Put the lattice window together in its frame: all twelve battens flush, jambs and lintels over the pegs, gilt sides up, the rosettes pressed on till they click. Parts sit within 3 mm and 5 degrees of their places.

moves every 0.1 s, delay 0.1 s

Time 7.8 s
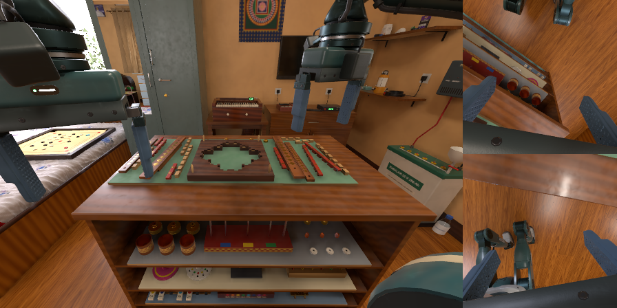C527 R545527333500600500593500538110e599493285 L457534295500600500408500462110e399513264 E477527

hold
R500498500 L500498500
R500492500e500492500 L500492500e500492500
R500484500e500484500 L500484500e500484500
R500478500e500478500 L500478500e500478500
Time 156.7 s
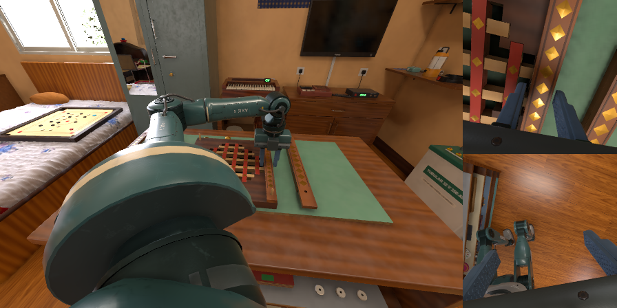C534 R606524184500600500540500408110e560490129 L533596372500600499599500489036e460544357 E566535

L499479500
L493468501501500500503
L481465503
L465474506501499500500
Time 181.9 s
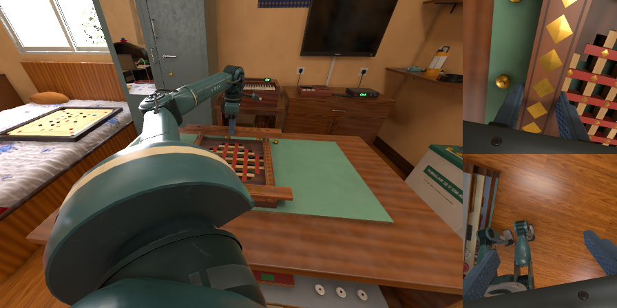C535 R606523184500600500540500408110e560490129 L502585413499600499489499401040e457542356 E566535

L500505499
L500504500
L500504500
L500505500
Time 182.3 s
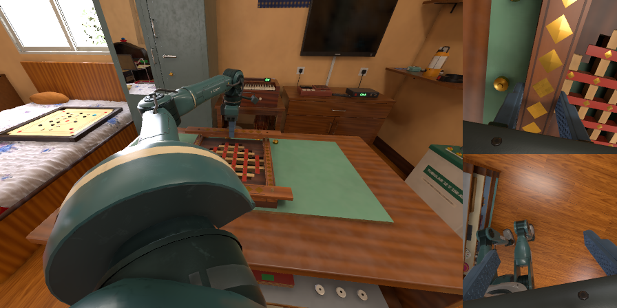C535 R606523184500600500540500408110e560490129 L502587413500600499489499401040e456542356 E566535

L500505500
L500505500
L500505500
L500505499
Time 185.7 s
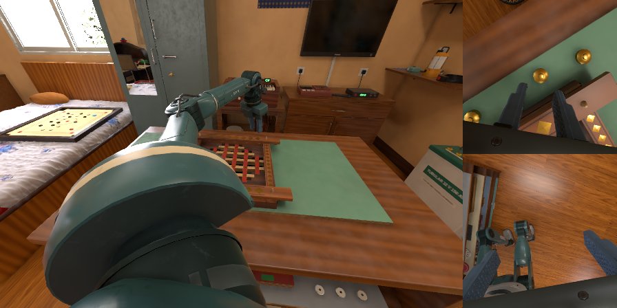C535 R606524184500600500540500408110e560490129 L528587423519597513563498422034e471546359 E566535

hold
L502513502
L505525504
L506529505
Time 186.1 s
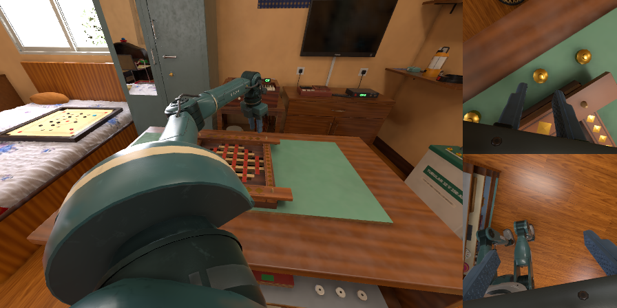C534 R606524184500600501540501408110e560490129 L529589424519597513563498422034e471546359 E566535

L505525505
L504519503
L503514502
L501508501
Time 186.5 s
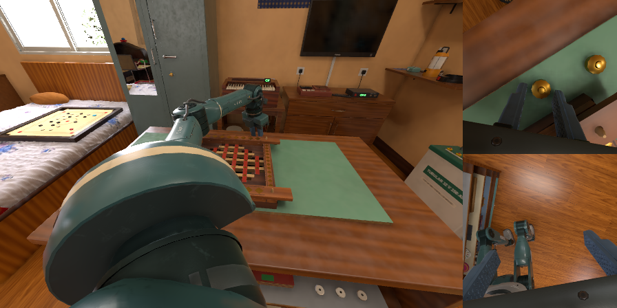C534 R606524184500600500540500408110e560490129 L531600425519597513563498422034e474549359 E566535

hold
hold
L500500500500500500483
hold
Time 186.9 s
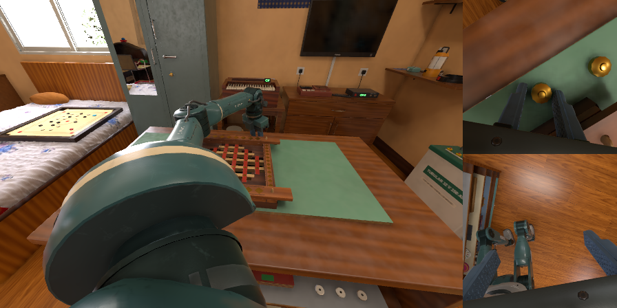C534 R606524184500600500540500408110e560490129 L531602426519597513563498422034e475550359 E566535

hold
hold
hold
hold
L500484500
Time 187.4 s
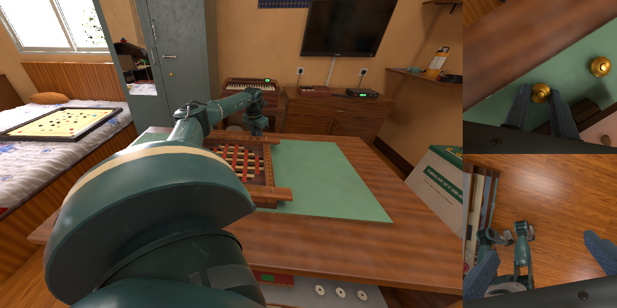C534 R606524184500600500540500408110e560490129 L531602426519597513563498422025e475550359 E566535

L501466500
L501454497
L504453491
L510466474
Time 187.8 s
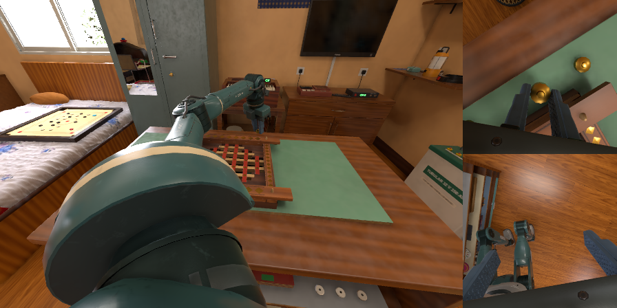C534 R606524184500600500540500408110e560490129 L532588425519597513563498422025e475547360 E566535

L516484459
L513503462
L508513475
L504512489
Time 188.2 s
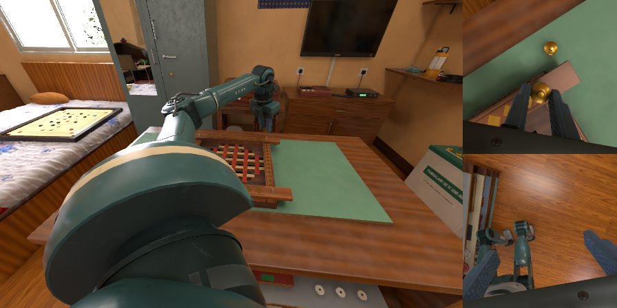C534 R606524184500600500540501408110e560490129 L537582411518597514563499422025e469545359 E566535

hold
L500501500
hold
hold
L500500500
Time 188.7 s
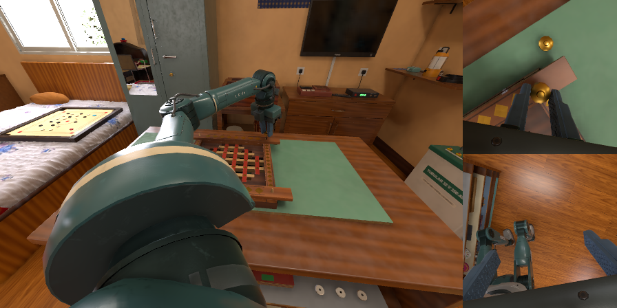C534 R606524184500600500540500408110e560490129 L537585409519597513563499422025e467545359 E566535

L500501500
L500503501
L500505501
L500506500
L500506499
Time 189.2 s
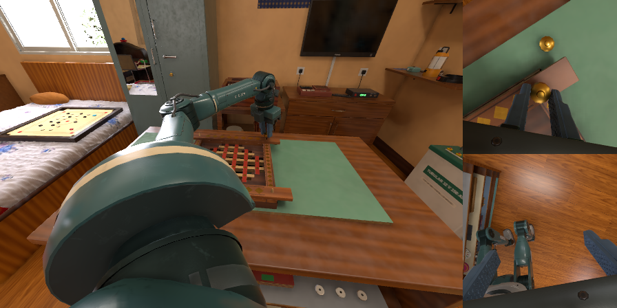C534 R606524184500600500540500408110e560490129 L537586409519597513563499422025e467545359 E566535

L500506500
L500506500
L500505500
L500505500
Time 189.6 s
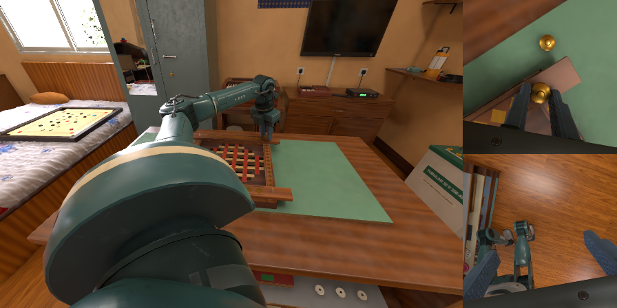C534 R606524184500600500540500408110e560490129 L537589409519597513563499422025e467546359 E566535

L500505500
L500505500
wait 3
L500503500
L500501500
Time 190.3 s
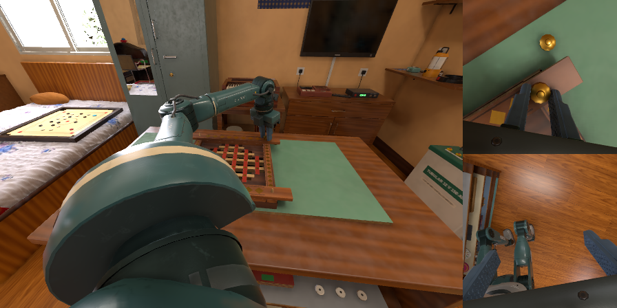C534 R606524184500600501540501408110e560490129 L537589410519597514563499422025e467546359 E566535

L500499500
L500498500
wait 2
L500498500500500500515
L500498500500500500509
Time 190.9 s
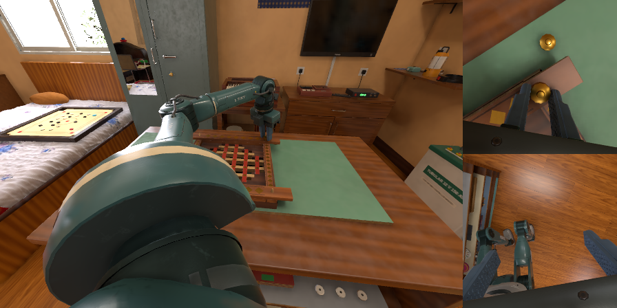C535 R606524184500600500540500408110e560490129 L537589409519597513563498422025e467546358 E566535

hold
hold
L501495500500499501503
L503481501500497500500
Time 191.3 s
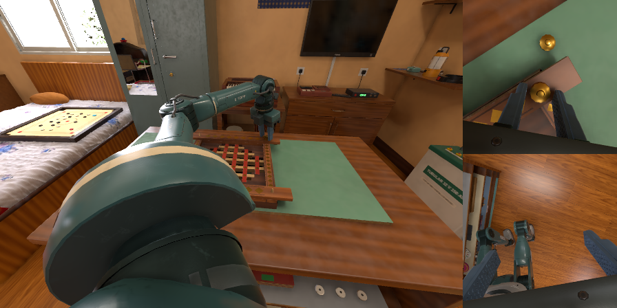C534 R606524184500600500540500408110e560490129 L537589409519597513563498422034e467546359 E566535

L508474504500490500500
L517478508500479500500
L523490512500471501500
L524504514500470501500e536500501
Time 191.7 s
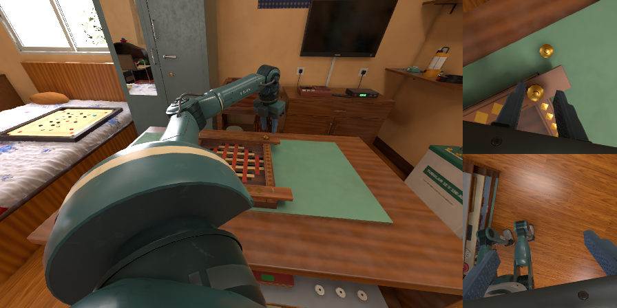C534 R606524184500600500540500408110e560490129 L541580411516597516574498433037e474546360 E566535

L520515513501475500500
L513520510501485500500
L506519506500494500500
L502510504
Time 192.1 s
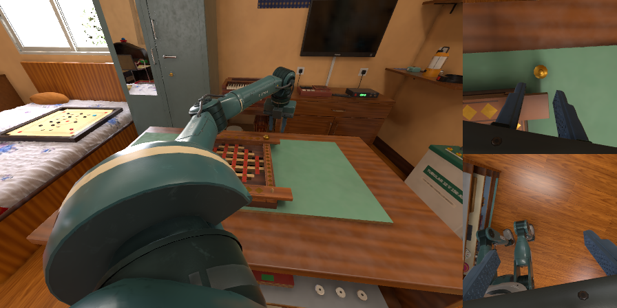C534 R606524184500600500540501408110e560490129 L549585416509598520593499463037e487546360 E566535

L500503501
hold
hold
L501512503
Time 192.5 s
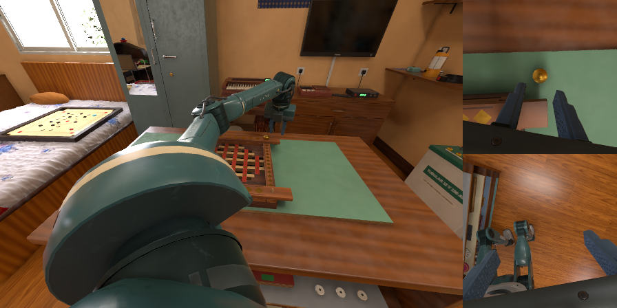C534 R606524184500600500540501408110e560490129 L550588417509598520593499464037e487547360 E566535

L502524505
L503529506
L502526506501500500500
L502520505
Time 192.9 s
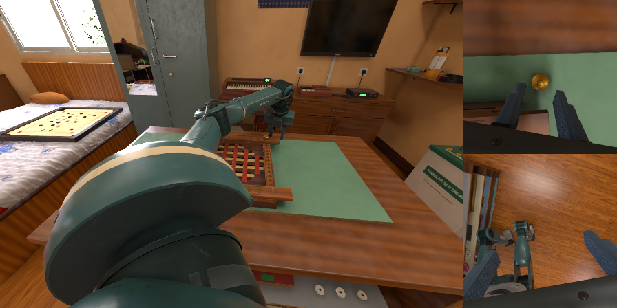C535 R606524184500600500540500408110e560490129 L550595419509598520593499464037e489550359 E566535

L501515503
L501508502
hold
hold
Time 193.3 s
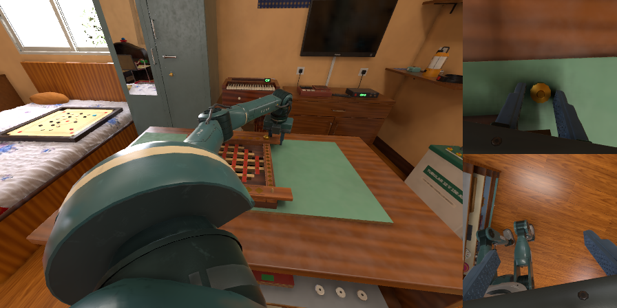C534 R606524184500600500540500408110e560490129 L551602420509597521593499464037e490552359 E566535

L500499500500500500480
hold
hold
hold
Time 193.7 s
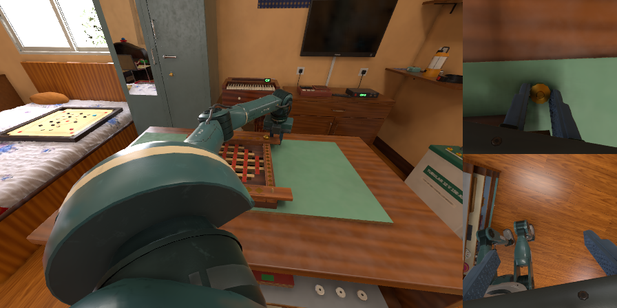C534 R606524184500600500540500408110e560490129 L551602420509597521593499464025e491552359 E566535

hold
hold
hold
L500500500500500500490
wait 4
L500485500
L500470500
L500458500
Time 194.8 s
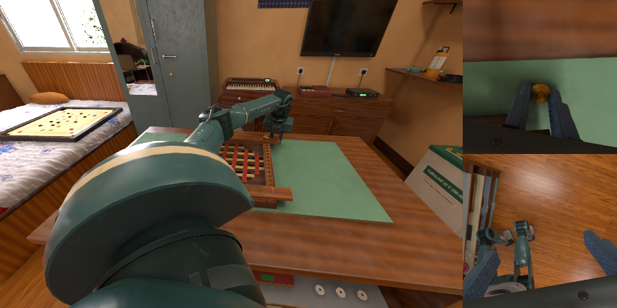C535 R606524184500600500540500408110e560490129 L551600420509597521593499464024e491551359 E566535

L499455497500502500500
L496460483500509500500
L492470467500518500500
L488483452499526500500
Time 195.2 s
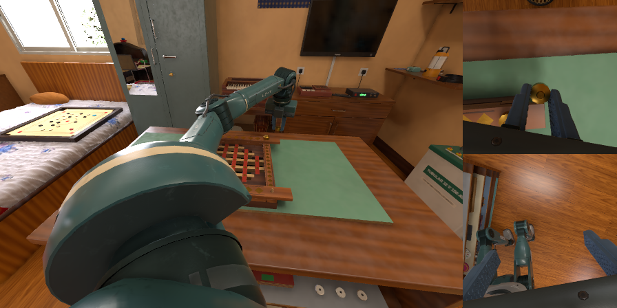C534 R606524184500600500540500408110e560490129 L550583417510597520591499459024e488546360 E566535

L486494442499531500500
L484500438499533500500
L484501436499533500500
L484501436498534500500
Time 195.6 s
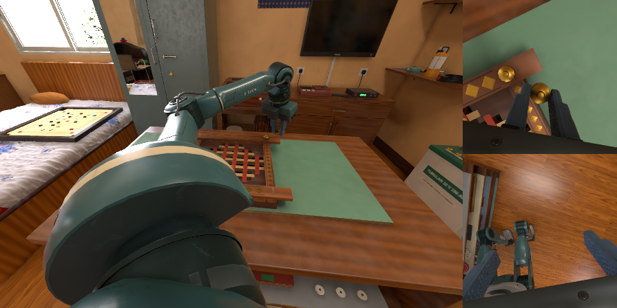C535 R606524184500600500540501408110e560490129 L544578395518597516566500425024e468544359 E566535

L485501436498534501500
L484501436499534501500
L484501437499533500500
L484501437498533500500
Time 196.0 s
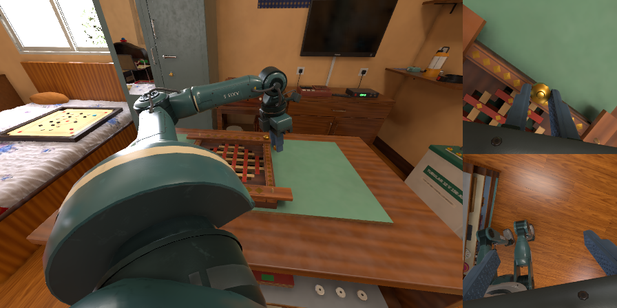C534 R606524184500600500540500408110e560490129 L537578369522597506523501403024e453540355 E566535

L485501438498533500500
L486504445499529500500
L488508454499524500500
L492515470499516500500e495501497
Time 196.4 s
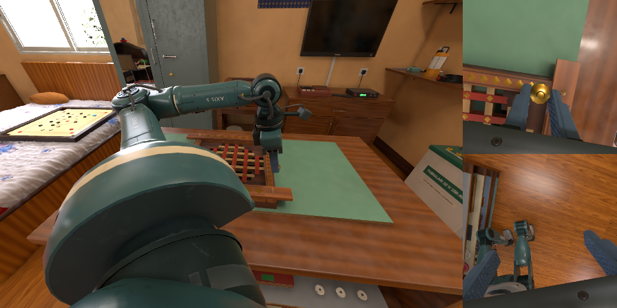C534 R606524184500600500540500408110e560490129 L531579344522597495478500402024e445537351 E566535

L496519486499508500500
L499514495
hold
hold
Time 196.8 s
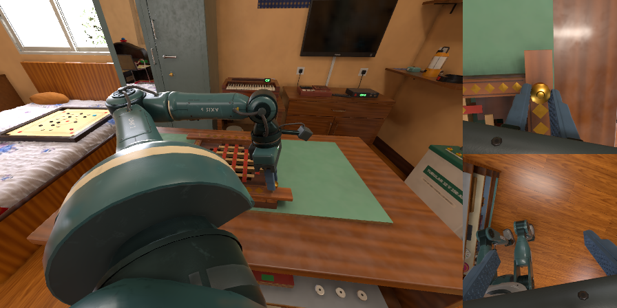C535 R606524184500600500540500408110e560490129 L528585336521597491464499407024e443537349 E566535

hold
L500501500
L500503501
L500505501
L500505500
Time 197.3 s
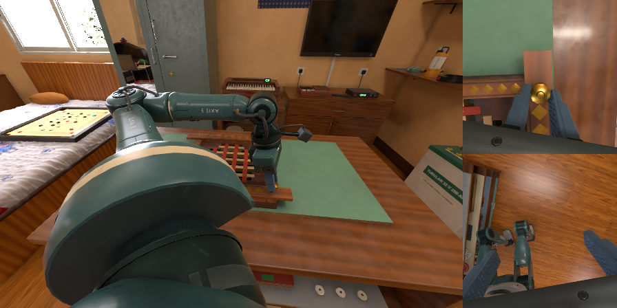C534 R606524184500600500540500408110e560490129 L528586336521597491464499407024e443537350 E566535

L500505500
L500505500
L500506500
L500506500
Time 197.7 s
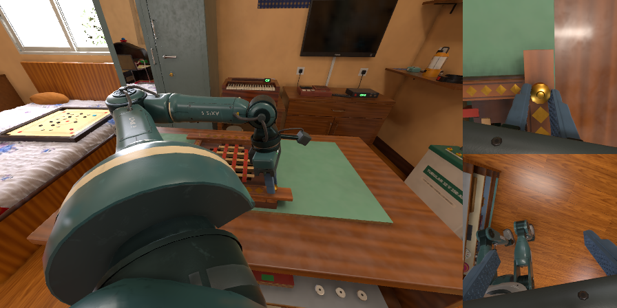C534 R606524184500600500540501408110e560490129 L528588336521597491464499407024e443537349 E566535

L500505500
L500505500
L500504500
L500504500
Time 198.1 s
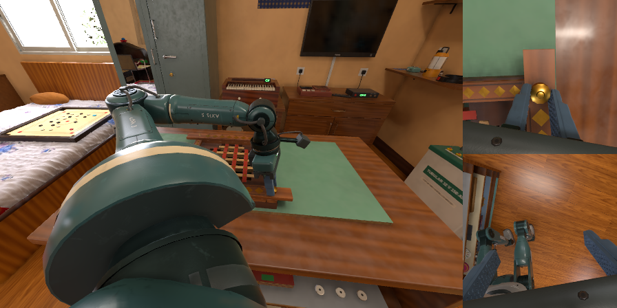C534 R606524184500600501540501408110e560490129 L528590336521597491464499407024e443537349 E566535

hold
hold
L500503500
L500500500
L500498500
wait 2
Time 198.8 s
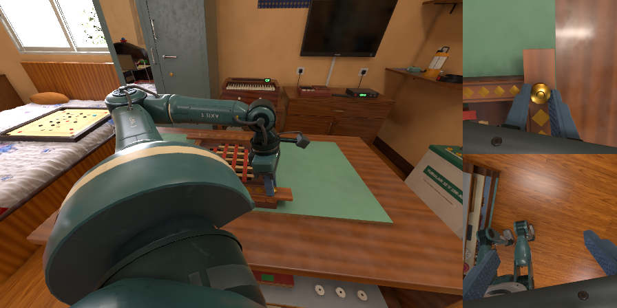C535 R606524184500600500540500408110e560490129 L528590336521597491464499407024e442537349 E566535

L500500500
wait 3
L500500500500500500514
L500500500500500500510
hold
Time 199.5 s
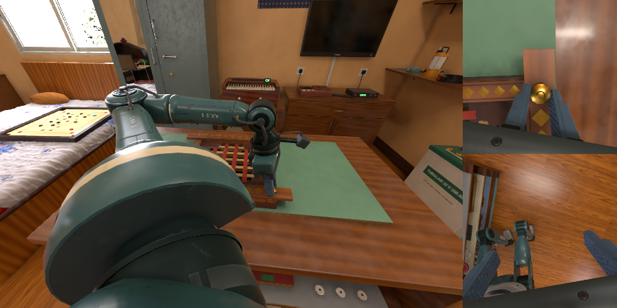C534 R606524184500600500540500408110e560490129 L528590336521597491464499407028e443537349 E566535

hold
L500499500500500500503
L499489501500499500500
L498475504500498500500
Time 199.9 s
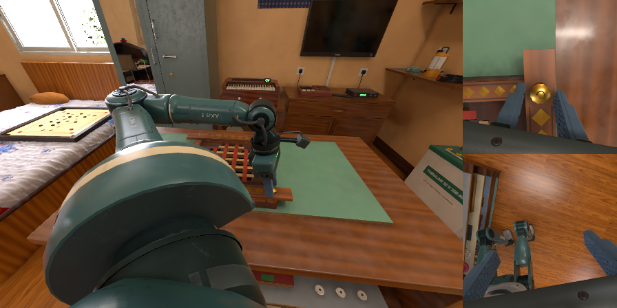C534 R606524184500600500540500408110e560490129 L528589336521597491464499407037e443537349 E566535

L493472520500489500500
L487480538500478501500
L482490552500471502500
L480496558500468503500
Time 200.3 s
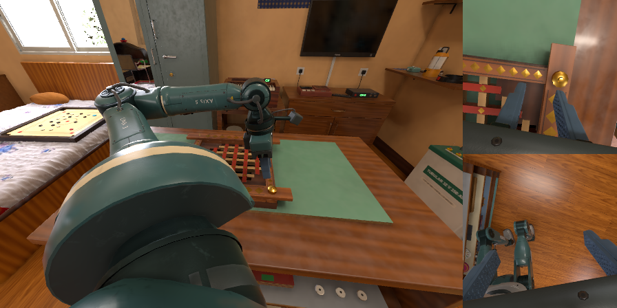C534 R606524184500600500540501408110e560490129 L525580347522597496485499401037e439535347 E566535

L478499561500465503500e494498495
L478500560500465503500e497500498
L478501560500465502500e502499501
L478501560499465503500e507500505
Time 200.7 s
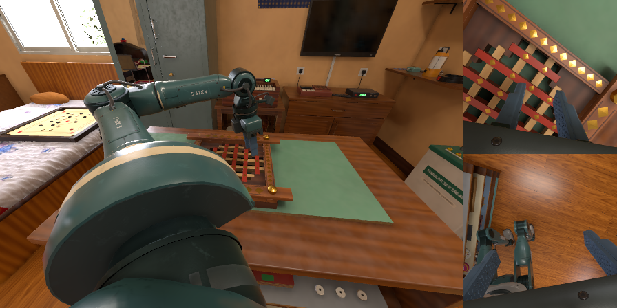C534 R606524184500600501540501408110e560490129 L516579372518598505534498406037e436534345 E566535

L479500560499466503500e511503508
L479500560499466502500e514505510
L478501560499465502500e519509513
L478501559499465502500
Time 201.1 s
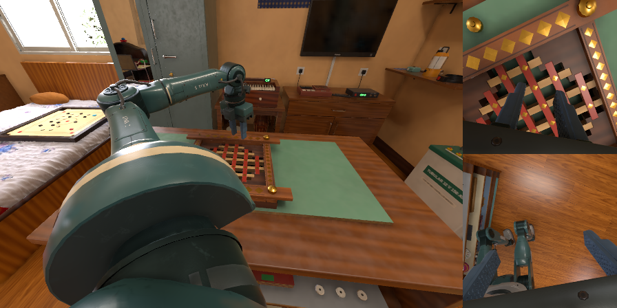C534 R606524184500600501540501408110e560490129 L507578397511599510576498435037e440535348 E566535

L480502558499466502500
L481504555499468502500
L485515545499475501500
L490528532500483501500
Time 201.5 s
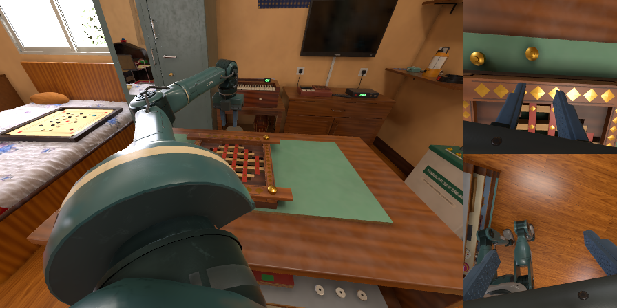C534 R606524184500600501540501408110e560490129 L498580421504599510597498477037e453540354 E566535

L495533519501491501500
L499530510
L501520504
hold
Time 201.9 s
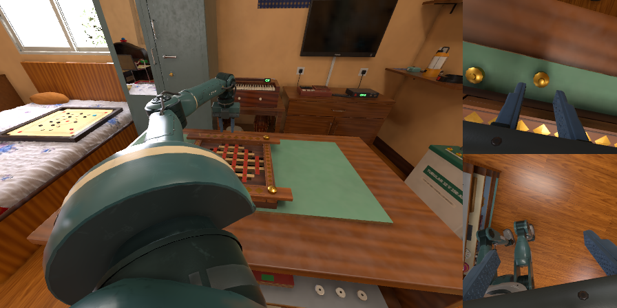C534 R606524184500600501540501408110e560490129 L497592428503599510599498489037e460543357 E566535

hold
hold
hold
L500501500500499500500
L500503500
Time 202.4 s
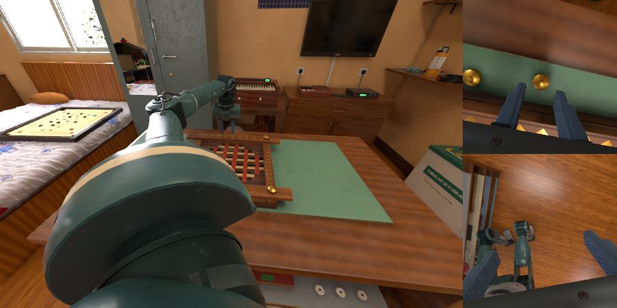C534 R606524184500600500540501408110e560490129 L497593428503599510599499489037e460544357 E566535

L501509501
L501515502
L501518502
L500516502
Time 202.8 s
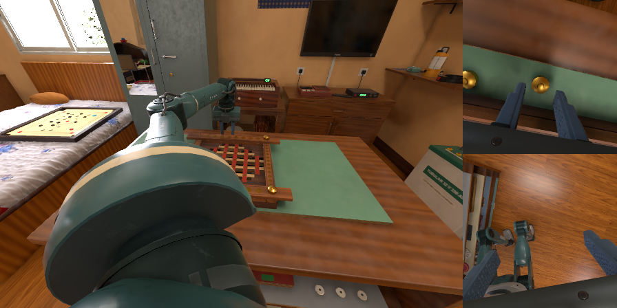C534 R606524184500600500540500408110e560490129 L497597429503599510599499489037e460544357 E566535

L500512502
L500508501
hold
hold
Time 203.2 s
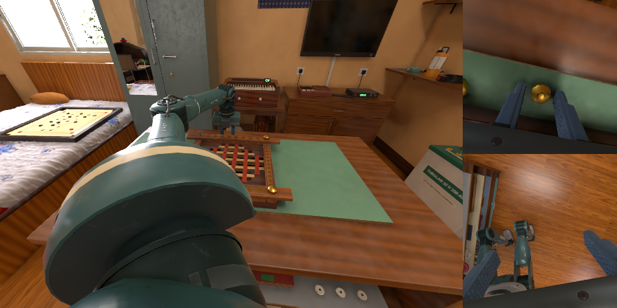C534 R606524184500600500540500408110e560490129 L497602429503599510599499490037e461545357 E566535

L500499500500500500480
hold
hold
hold
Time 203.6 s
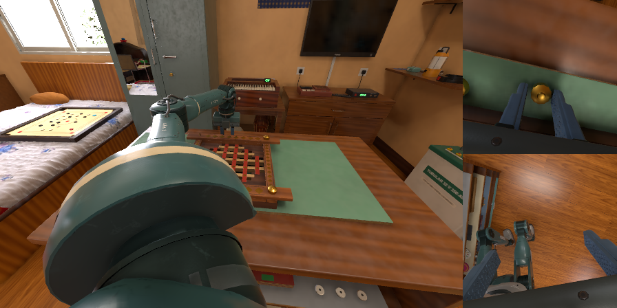C534 R606524184500600500540500408110e560490129 L497602429503599510599499490027e461545357 E566535

hold
hold
L500486500
L500471500500500500490
L499459500
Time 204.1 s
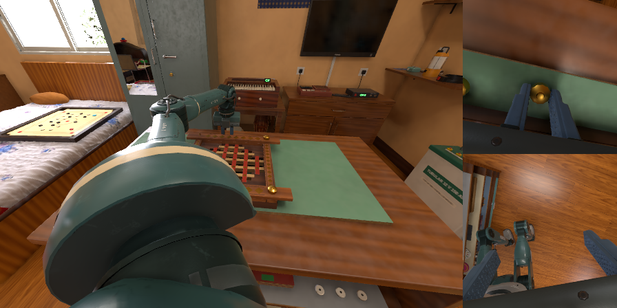C535 R606524184500600500540500408110e560490129 L497600429503599510599499489025e461545357 E566535

L497456499500499500500
L485460494500493500500
L470468488500485501500
L455482482500477500500
